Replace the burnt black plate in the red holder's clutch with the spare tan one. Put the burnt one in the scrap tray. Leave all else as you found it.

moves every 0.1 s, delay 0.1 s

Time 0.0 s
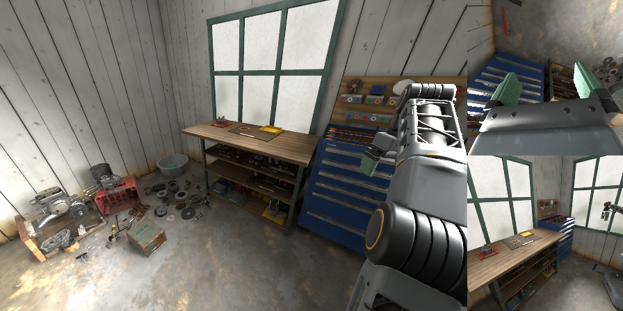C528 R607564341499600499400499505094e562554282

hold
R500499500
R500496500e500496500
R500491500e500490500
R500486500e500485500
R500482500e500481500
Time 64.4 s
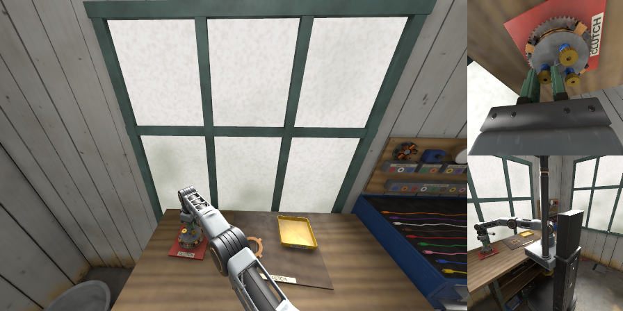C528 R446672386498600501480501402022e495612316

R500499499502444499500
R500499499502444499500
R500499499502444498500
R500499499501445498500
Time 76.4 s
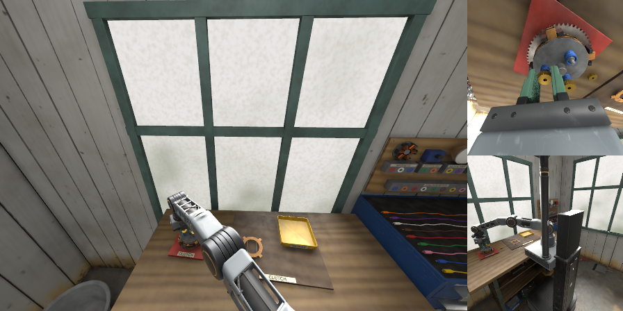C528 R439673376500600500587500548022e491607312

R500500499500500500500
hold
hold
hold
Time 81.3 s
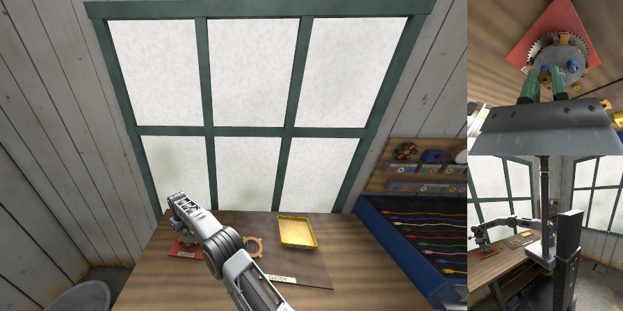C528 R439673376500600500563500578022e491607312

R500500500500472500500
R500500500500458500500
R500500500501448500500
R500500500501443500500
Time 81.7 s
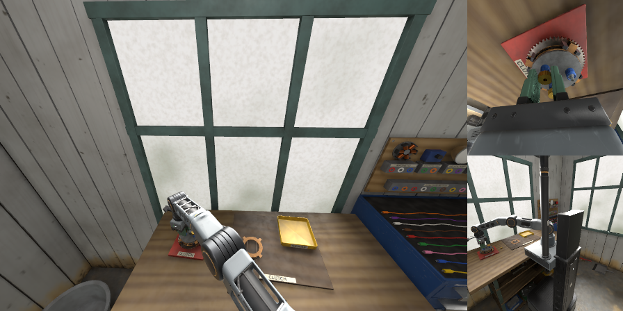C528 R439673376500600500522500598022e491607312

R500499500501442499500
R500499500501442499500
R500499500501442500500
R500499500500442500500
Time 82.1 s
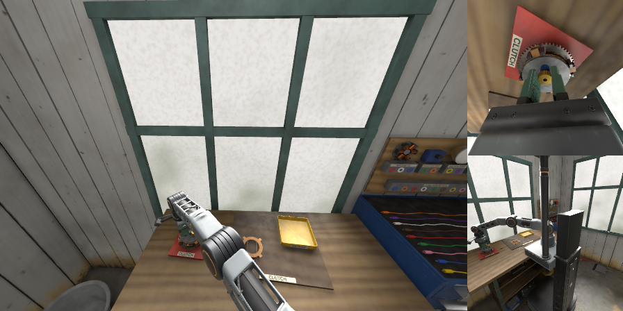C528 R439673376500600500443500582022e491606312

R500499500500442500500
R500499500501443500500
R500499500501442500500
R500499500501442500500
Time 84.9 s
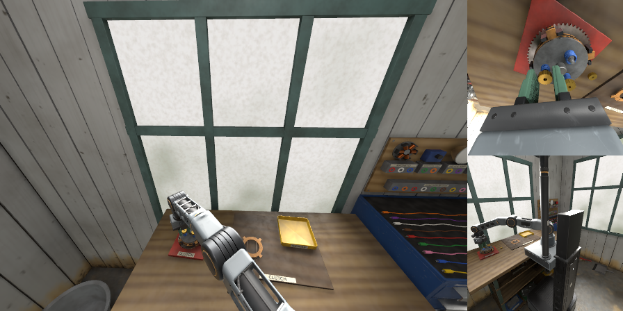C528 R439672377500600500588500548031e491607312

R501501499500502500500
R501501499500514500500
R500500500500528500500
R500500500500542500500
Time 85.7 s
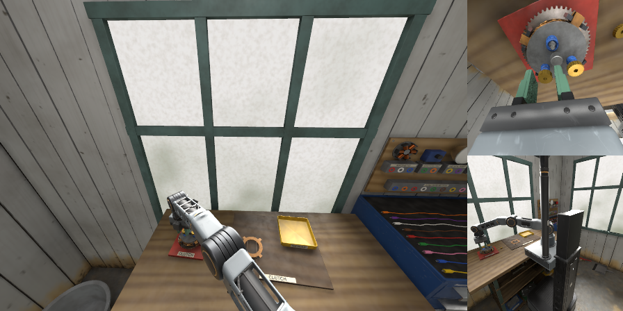C528 R439672376500600500593500463032e491606312

R501500500500558500500
R500500500499558500500
R500500500499557501500
R500500500500558501500
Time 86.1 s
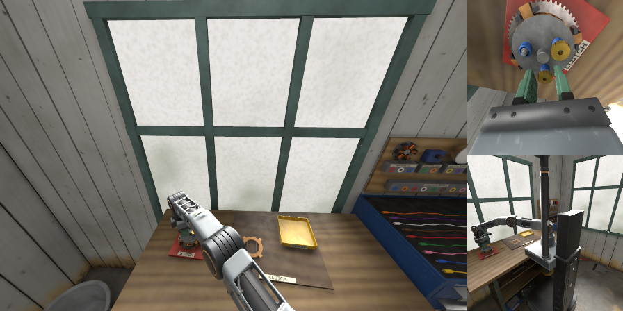C528 R439672376500600500535500406032e492606312

R501500500500558500500
R500499500500558500500
R500500500500558500500
R500500500500558501500
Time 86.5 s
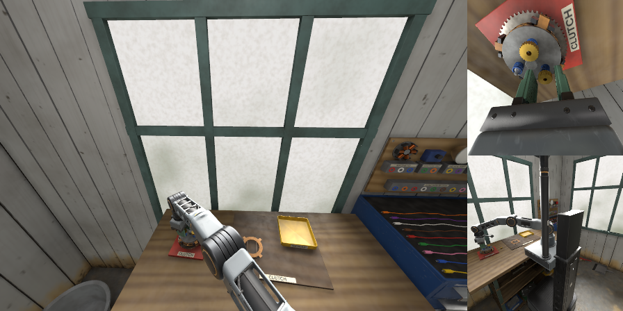C528 R439672376500600500454500411032e492606312

R500500500499558501500
R500500500499558501500
R500500500500558500500
R500500500500558500500
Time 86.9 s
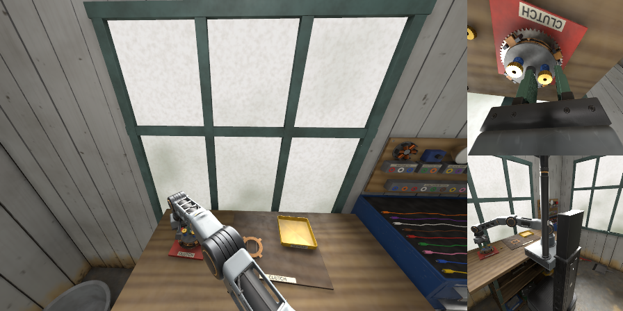C528 R439673376500600500403500475032e492606312

R500500500500557500500
R501500500500558501500
R500500500500558501500
R500500500500558501500
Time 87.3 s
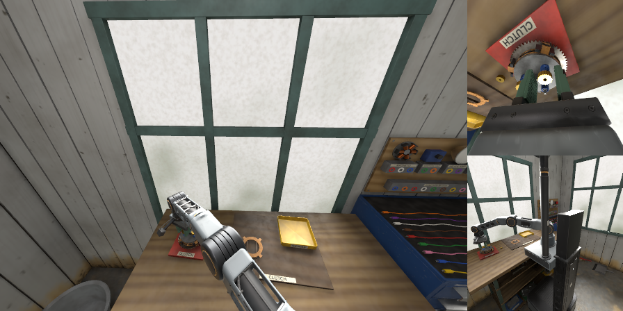C528 R439673376500600501416500555032e491606312

R500500500499558500500
R500500500499558500500
R500500500500558500500
R501501500500558501500
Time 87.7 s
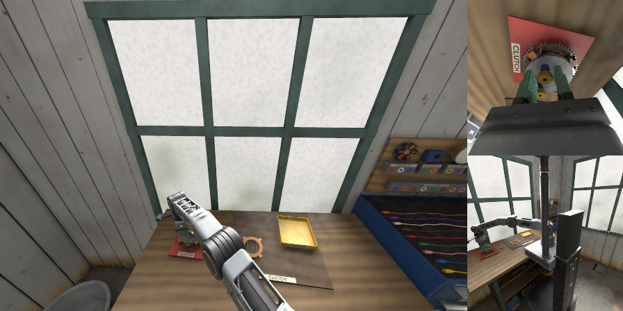C528 R439673376500600500485500599032e491607312

R500500500500556501500
R500500500500547500500
R500500500500535500500
R500500500500519500500
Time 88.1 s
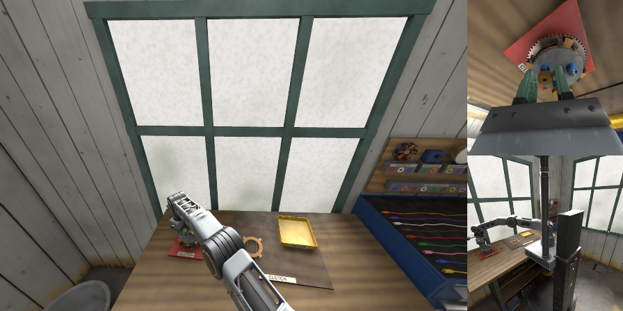C528 R439673376500600500555500584032e491607312

hold
hold
hold
R501500499500500500468
hold
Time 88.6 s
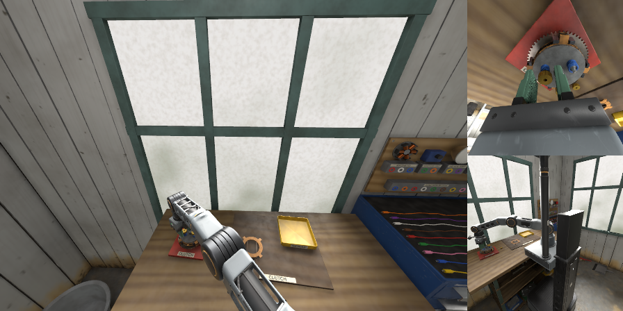C528 R439673376500600500563500577032e491606312

R500500500
hold
hold
hold
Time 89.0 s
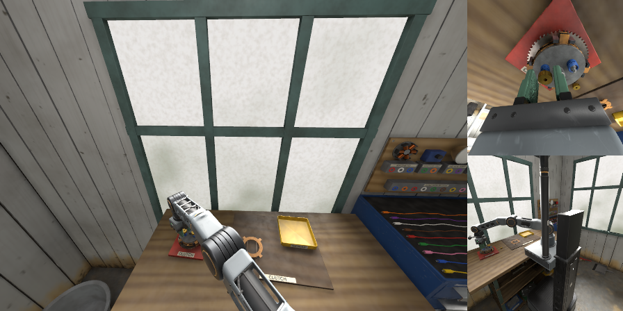C528 R439673376500600500564500577023e491606312

hold
hold
R500500500500492500500
R500500500500479500500
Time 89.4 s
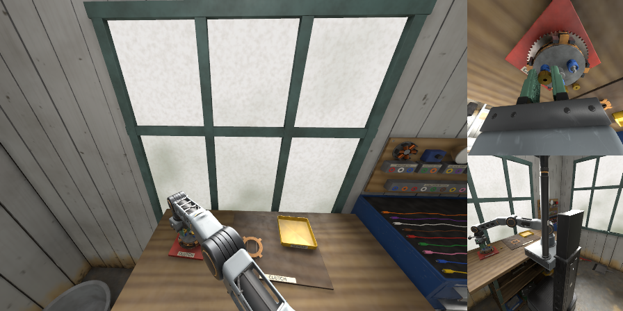C528 R439673376500600500563500578022e491606312

R500499500500465500500
R500499500500452500500
R500499500500445500500
R500499500500443500500
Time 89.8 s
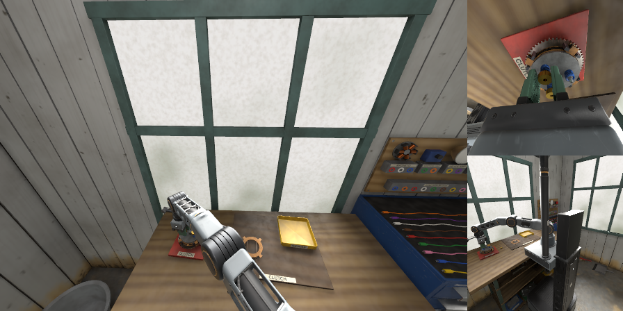C528 R439673376500600500512500599022e491606312

R500499500501442499500
R500499500501441499500
R500499500500442500500
R500499500500442500500
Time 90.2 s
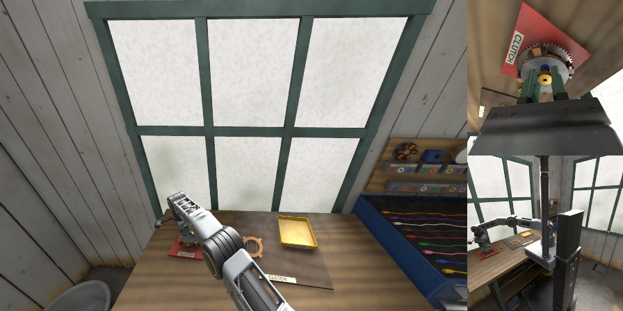C528 R439673376500600500434500575022e491606312

R500499500500442500500
R500499500500442500500
R500499500501442500500
R500499500501442500500
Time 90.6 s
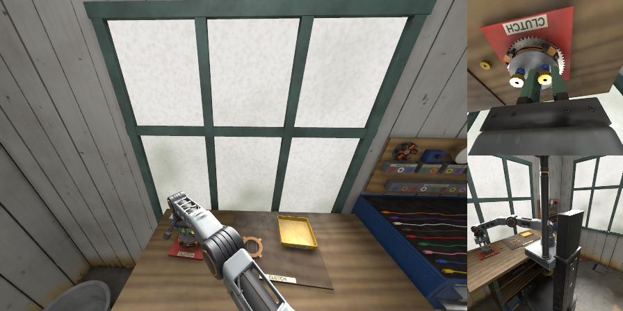C528 R439673376500600500400500502022e491606312

R500498500501442499500
R500498500500442499500
R500498500501442499500
R500498500501442500500
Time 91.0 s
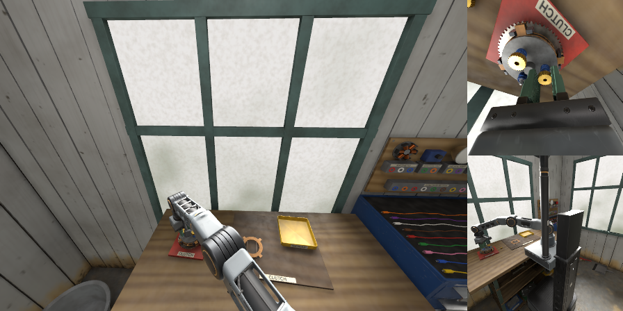C528 R439673376500600500432500427022e492606312

R500498500501442500500
R500498500501442499500
R500498500501443499500
R500498500501442500500
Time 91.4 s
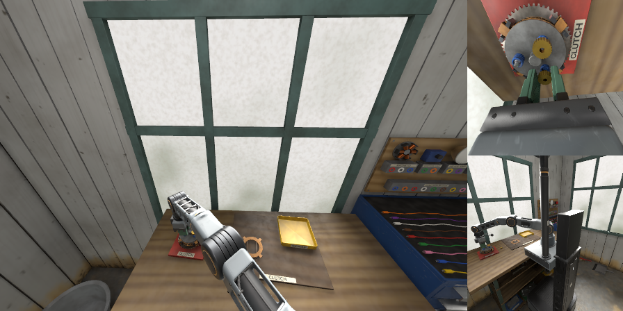C528 R439673376500600500518500402022e492606312

R500498500501442500500
R500498500501442500500
R500498500501442500500
R500498500501442500500
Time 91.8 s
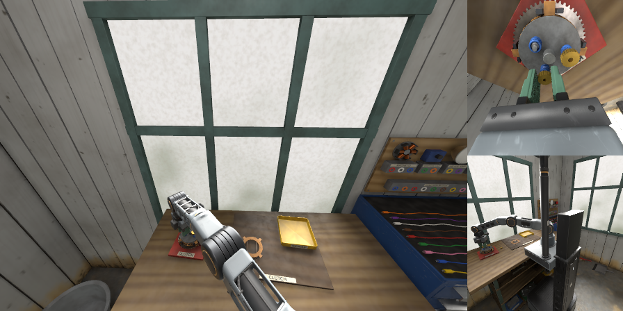C528 R439673376500600500579500439022e492606312

R500498500501442500500
R500497500500443500500
R500497500500448500500
R500497500501458500500
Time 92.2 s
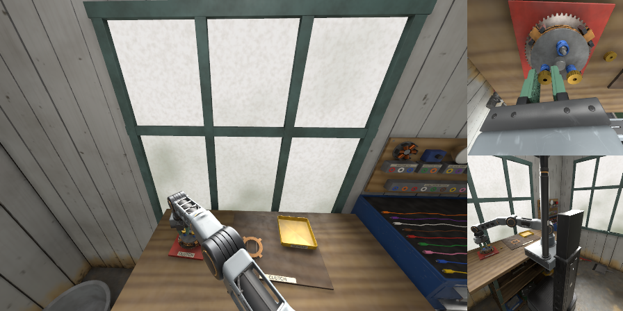C528 R439673376500600499597500525022e492606312

R500497500501473500500
R500497500500488500500
hold
hold
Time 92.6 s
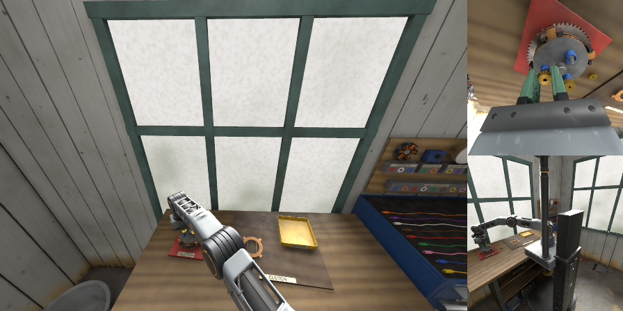C528 R439673376500600499587500548022e492606312

R500497500500500500510
hold
hold
hold
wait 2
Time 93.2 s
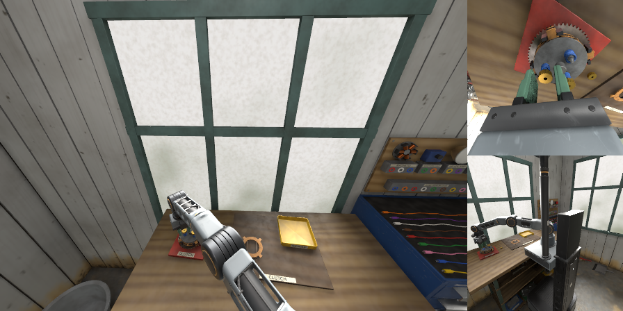C528 R438672377500600500587500549032e492606312

R501502499500503500500
R501501499500514500500
R500500500500527500500
R500500501500541500500
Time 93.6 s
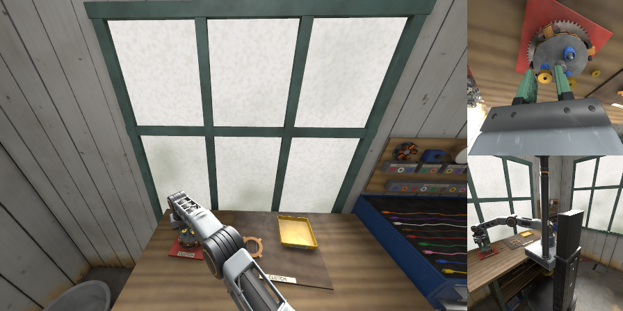C528 R439672376500600500593500536032e492606312

R500501500500551500500
R500501499500555500500
R500500500500556500500
R500500500500557501500
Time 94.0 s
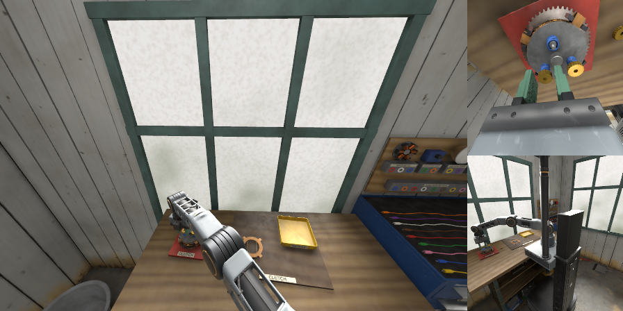C528 R439672376500600500594500466032e491606312

R501500500500557501500
R501500500499556501500
R500500500499556500500
R500501500499556500500
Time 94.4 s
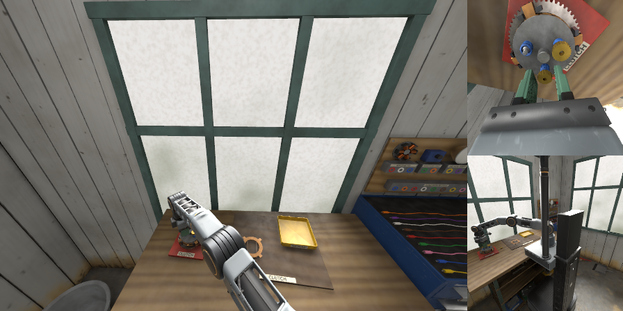C528 R439672376500600500530500405032e492606312

R500500500500557500500
R500500500500557500500
R500500500500554500500
R500501500500545501500
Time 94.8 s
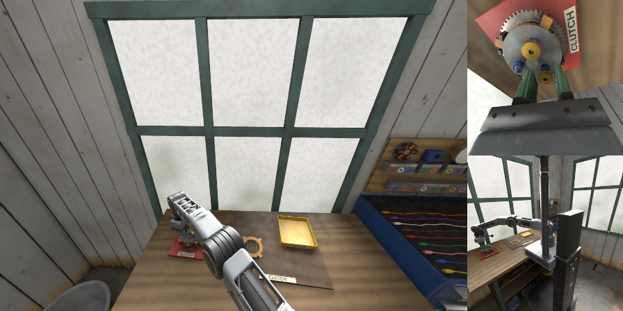C528 R439672376500600500460500408032e491606312

R500500500500534501500
R500499500500519500500
hold
hold
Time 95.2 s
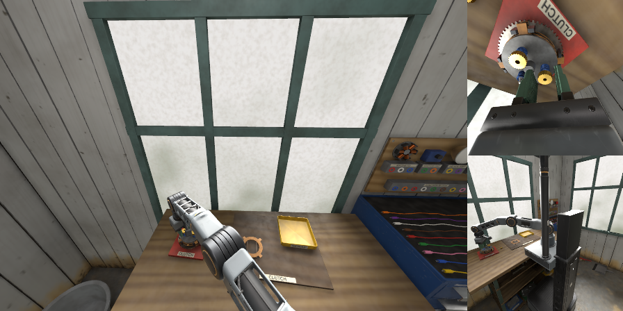C528 R439672376500600500426500432032e492606312

hold
R501500500500499500468
hold
hold
hold
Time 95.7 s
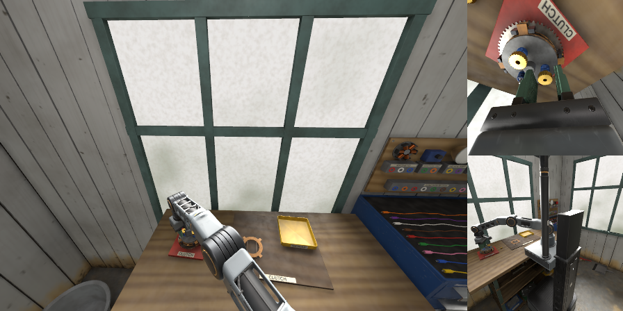C528 R439673376500600500427500432032e492606312

hold
hold
hold
hold
R500500500500498500500
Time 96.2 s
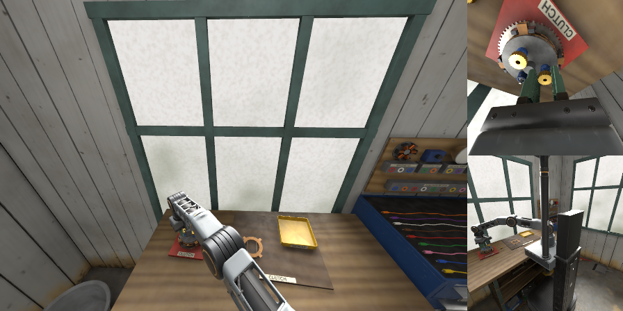C528 R439673376500600500427500432022e492606312

R500500500500487500500
R500500500500473500500
R500500500500459500500
R500499500500449500500
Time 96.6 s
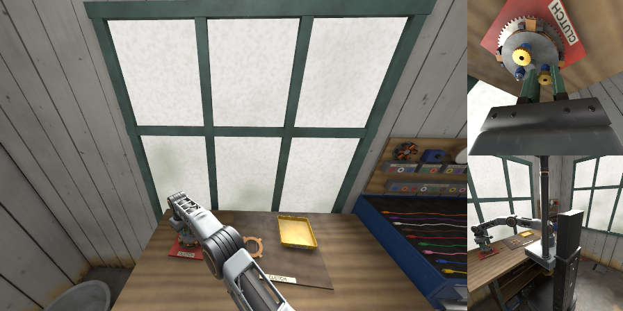C528 R439673376500600500447500415022e492606312

R500499500500445500500
R500499500500444500500
R500499500501444499500
R500499500501444499500
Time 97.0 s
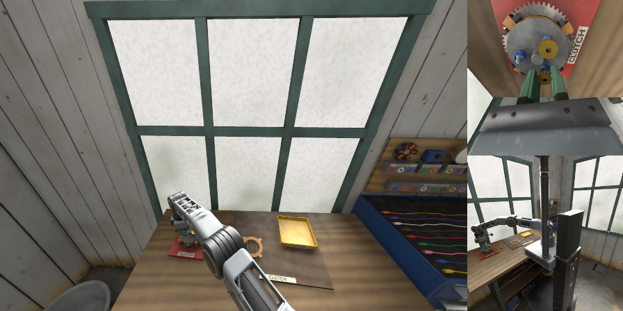C528 R439672376500600500533500406022e492606312

R500499500500443500500
R500499500500443500500
R500498500501443500500
R500498500501443500500
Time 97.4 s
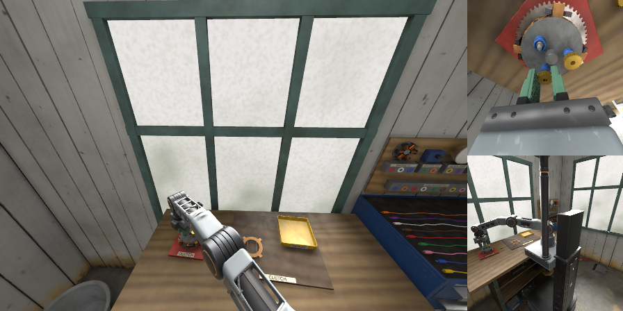C528 R439672376500600500587500450022e492606312

R500498500500444500500
R500500499500446499500
R500500500500455499500
R500500500500466500500
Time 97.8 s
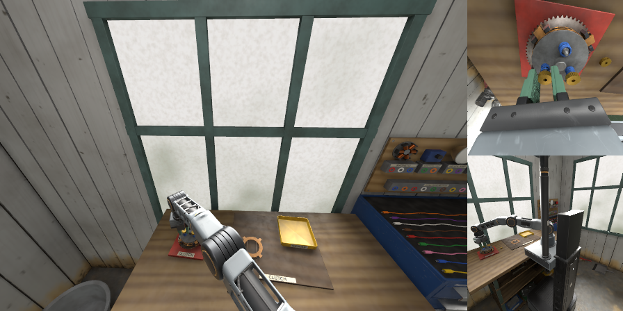C528 R439672376500600500596500527022e492606312

R500500500500481500500
hold
hold
hold
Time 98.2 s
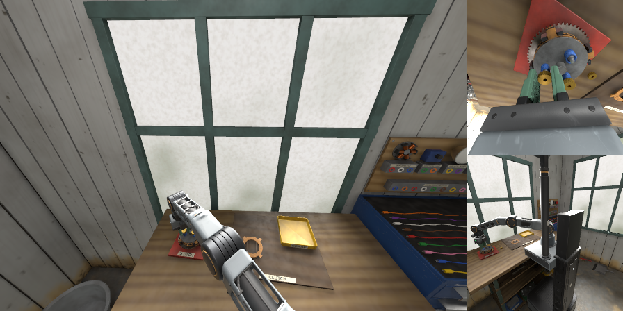C528 R439672376500600500588500548022e491607312

R501492500
R501483499500502500500
R501476496500510500500
R501476491500521500500
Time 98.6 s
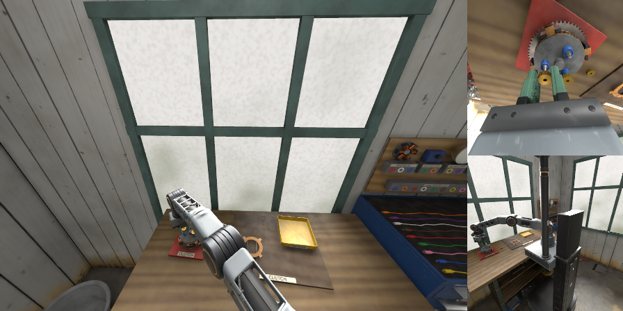C528 R439667376500600500589500546022e492605312

R502485485500537500500
R503497480500551501500
R504507478499558501500
R504510477499560500500
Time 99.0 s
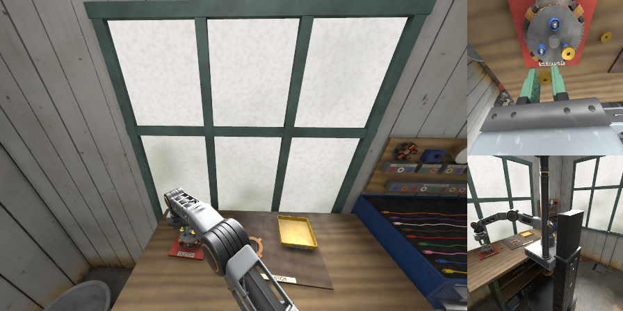C528 R440663369500600500599500489022e493593308

R505513477499561500500
R504514477500561500500
R504516477500561500500
R504517477500561500500
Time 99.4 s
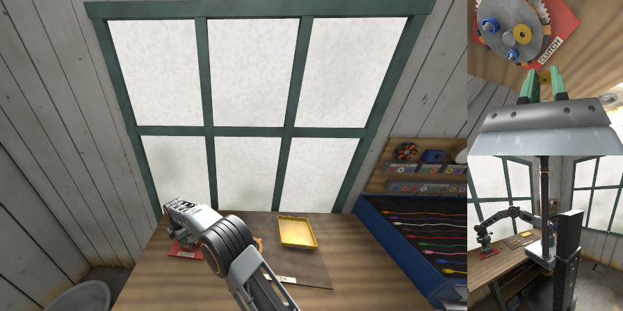C528 R441670359500600500546500411022e494584303

R504520477499561500500
R504521477499561501500
R504525477500561501500
R504527478500558500500
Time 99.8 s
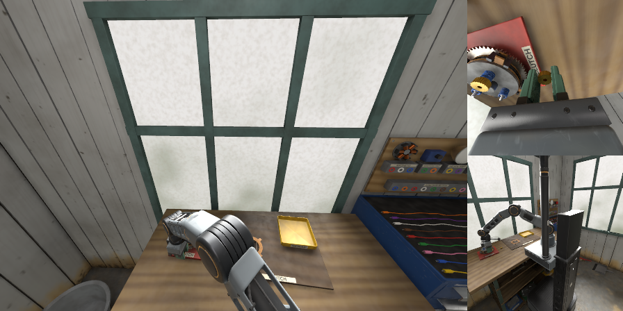C528 R443677350500600500471500404022e494582300

R503530483500544500500
R502530489500529500500
R501524495500514500500
R500515499500505500500
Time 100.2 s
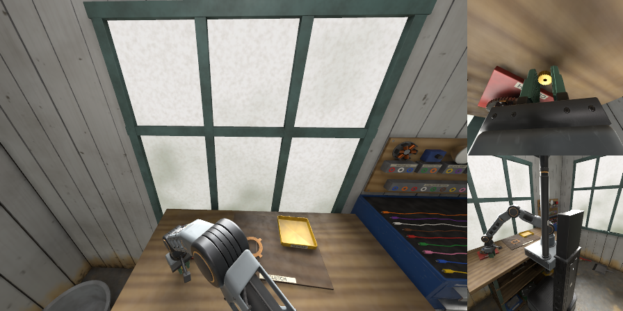C528 R444690344500600500424501435022e491584299

R500507500
hold
hold
R500500500500500501510
hold
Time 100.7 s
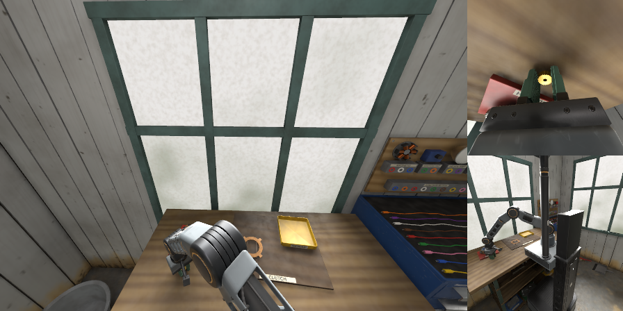C528 R444693344500600500423500436022e490586300

hold
hold
hold
hold
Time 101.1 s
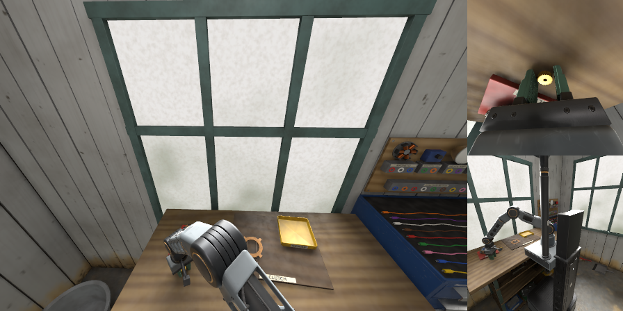C528 R444693344499600500423500436032e490586300

hold
hold
R500492501500501500500
R501483502500505500500
R502471508500521500500
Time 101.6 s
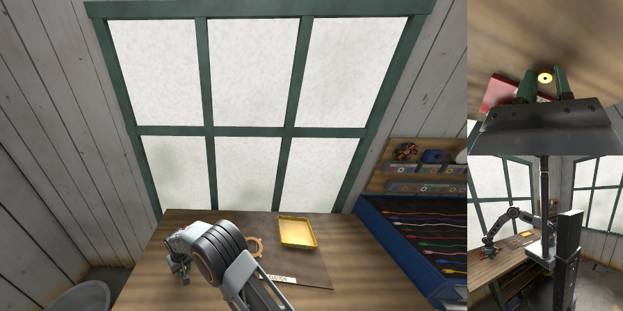C528 R444689344499600501421500438032e491584300

R504465514499540500500
R504466520499553500500
R504472521500558500500
R504477522500560500500
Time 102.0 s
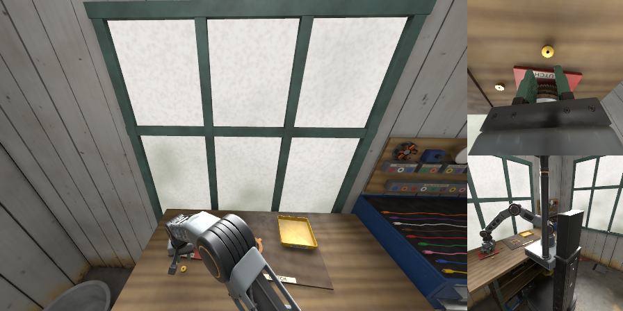C528 R445676351500600500400500502032e495580300

R505480521500561500500
R505482522500562500500
R505485522500561501500
R505487522500561501500
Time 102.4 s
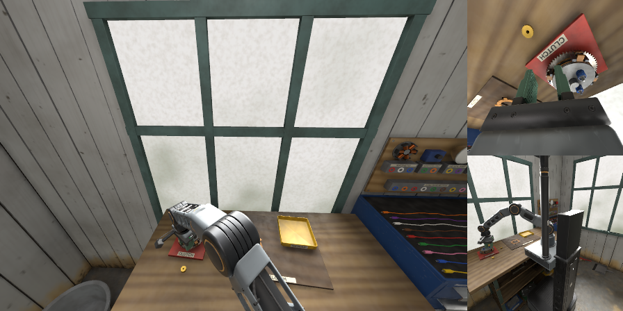C528 R447668360500600500438500579032e497581303

R505488521500561500500
R504489521500561500500
R505493521500561501500
R505499521500557501500
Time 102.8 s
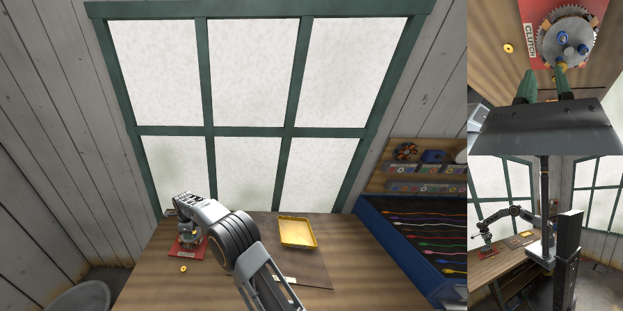C528 R449664368500600500511500599032e498583306

R504506518500550500500
R502512512500534500500
R501514505500516500500
R500510501500505500500
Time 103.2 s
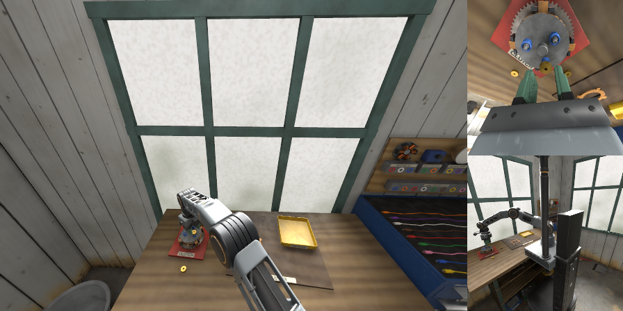C528 R451667374500600500566500575032e498589310

hold
hold
hold
R500504500
R500509500
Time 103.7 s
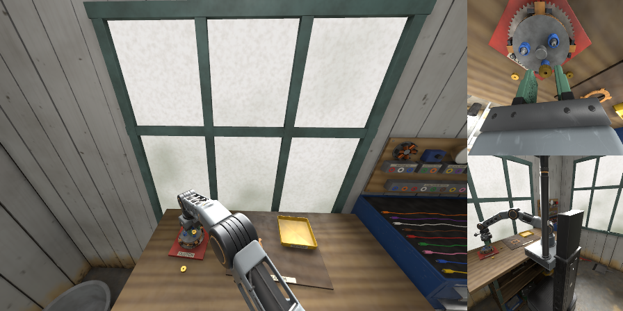C528 R451669375500600500567500574032e498591311

R500511500
R500509500
R500505500
hold
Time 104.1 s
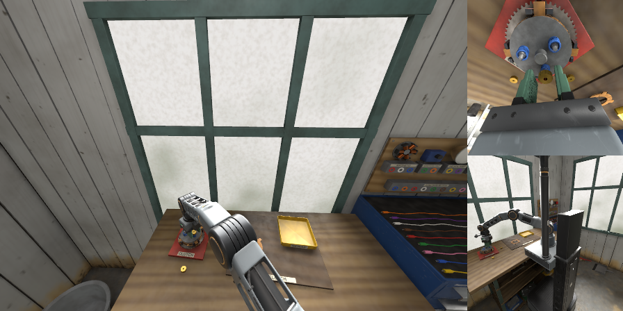C528 R451673375500600500567500574032e497593311

hold
hold
R501500500500500500467
hold
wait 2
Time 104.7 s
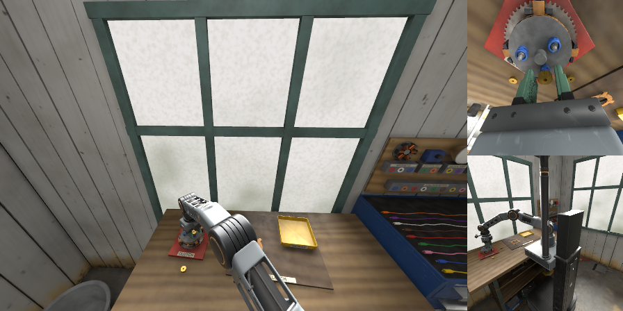C528 R451673375500600500567500574032e497593311

hold
hold
hold
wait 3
R500500500500486500500
